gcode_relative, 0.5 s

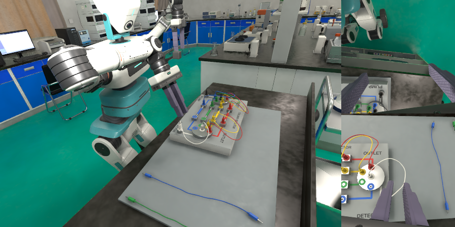R 411 -206 194, 43 -15 -89, -34 -94 0, 21. L 260 320 306, 0 0 -100, 0 100 0, 128. Base. Camera 583 -777 558, -31 79 -52, 95 31 -8

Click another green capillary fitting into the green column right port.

T1 G91 G1 X-6.5 Y-17.0 Z-1.7 A2.0 B3.8 C0.8 S20.7
